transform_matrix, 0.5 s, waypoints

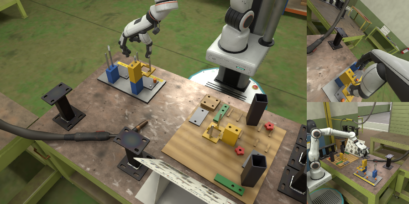R 578 -289 272, -3 -3 -100, 35 -94 2, 74, tips 21 19 176, 33 114 178, 9 114 178, -14 57 94, -30 56 84. Base. Camera 1274 324 981, -52 -40 -76, -57 82 -5
matrix: 0.936 0.352 -0.028 0.578 0.351 -0.936 -0.030 -0.289 -0.037 0.018 -0.999 0.272; gripper: 0.074; thumb: 0.021 0.019 0.176; index: 0.033 0.114 0.178; middle: 0.009 0.114 0.178; ring: -0.014 0.057 0.094; little: -0.030 0.056 0.084
base: 0.000 0.000 0.000

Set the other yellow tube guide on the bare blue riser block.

matrix: 0.569 0.822 -0.009 0.589 0.822 -0.569 -0.013 -0.190 -0.016 0.000 -1.000 0.288; gripper: 0.073; ring: -0.014 0.057 0.093; little: -0.031 0.056 0.084
